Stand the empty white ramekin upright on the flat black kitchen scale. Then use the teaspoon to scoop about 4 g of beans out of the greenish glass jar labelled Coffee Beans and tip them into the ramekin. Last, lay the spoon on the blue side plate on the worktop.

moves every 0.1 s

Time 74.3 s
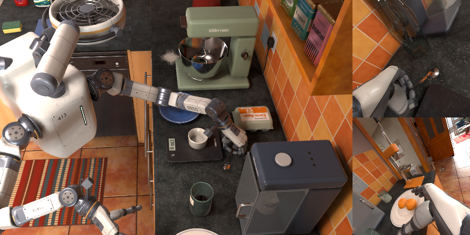C548 R475740358591537518520500402096t515488623i521606624m504606625r487607622l472604602e362741362 L558778454500600500411500546001t518467606i520447607m506455589r488455585l479459555e487753506

Lm500503500r500498503
Lm500503500r500498503
Lr500498503
Lm500503500r500498503
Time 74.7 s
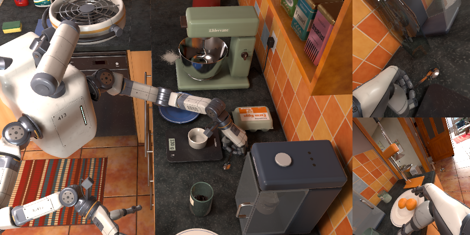C548 R475740358591537518520500402096t515488623i521606624m504606625r487607622l472604602e362741362 L558778454500600500411500546000t518467606i520447607m506458589r488453588l479459555e487753506

Lm500503500r500497503
Lr500497503
Lm500503500r500497503
Lr500497503
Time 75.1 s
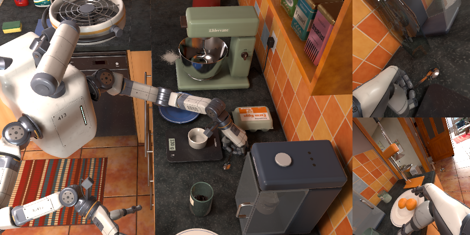C548 R475740358591537518520500402096t515488623i521606624m504606625r487607622l472604602e362741362 L558778454500600500411500546000t518467606i520447607m506461589r488450592l479459555e487753506

Lm500503500r500503500
Lr500503500
Lr500503500
Lt500499499m500501501r500503500
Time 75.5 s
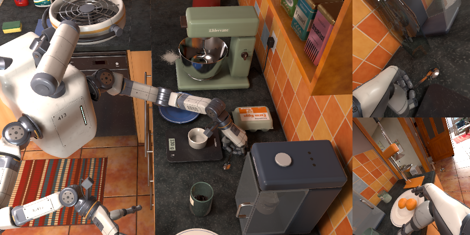C548 R475740358591537518520500402096t515488623i521606624m504606625r487607622l472604602e362741362 L558778454500600500411500546000t518467606i520447607m506464589r489452593l479459555e487753506

hold
Lm500500502r500503500
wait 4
L500500500
L500499500
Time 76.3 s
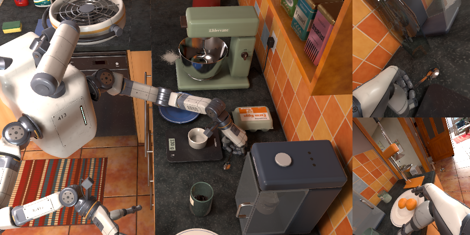C548 R475740358591537518520500402096t515488623i521606624m504606625r487607622l472604602e362741362 L558778454500600500411500546000t518467606i520447607m506464591r489455593l479459555e487753506

L500496499
L500493499
L500490499
L500489499
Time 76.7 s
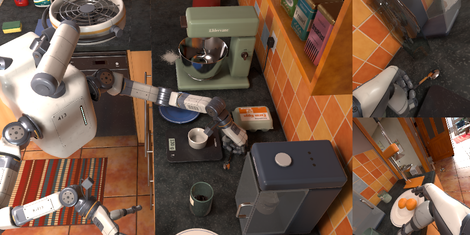C548 R475740358591537518520500402096t515488623i521606624m504606625r487607622l472604602e362741362 L558776454500600500411500546000t518467606i520447607m506464591r489455593l479459555e488752505

L501487499
L501485497
L500485496
L500486497
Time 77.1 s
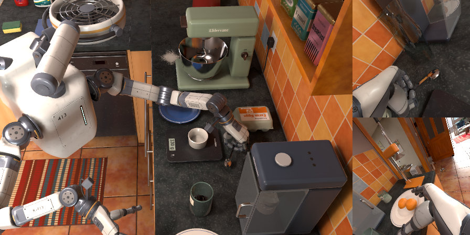C548 R475740358591537518520500402096t515488623i521606624m504606625r487607622l472604602e362741362 L558770453500600500411500546000t518467606i520447607m506464591r489455593l479459555e490749504

L500490498
L500493498
hold
hold
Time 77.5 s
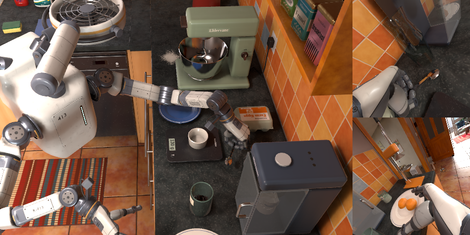C548 R475740358591537518520500402096t515488623i521606624m504606625r487607622l472604602e362741362 L558766452500600500411500546000t518467606i520447607m506464591r489455593l479459555e490748502

L500500500
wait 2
L497500498
L494499496
L488499493
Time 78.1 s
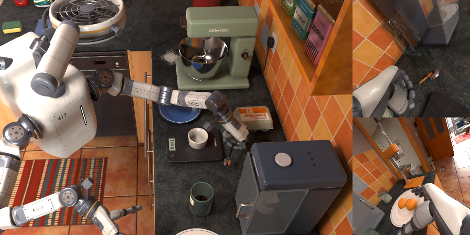C548 R475740358591538518520500402096t515488623i521606624m504606625r487607622l472604602e362741362 L556766451500600500411500546000t518467606i520447607m506464591r489455593l479459555e490748502

L482499490
L476499486500501501500
L472498483
L469499482
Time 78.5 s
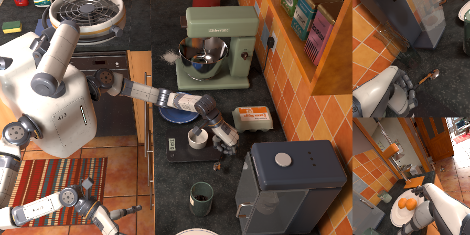C548 R475740358591537518520500402096t515488623i521606624m504606625r487607622l472604602e362741362 L545765444500600500412500547000t518467606i520447607m506464591r489455593l479459555e489752502

L469498482
L469498481
L469498482
L470499483501498502500
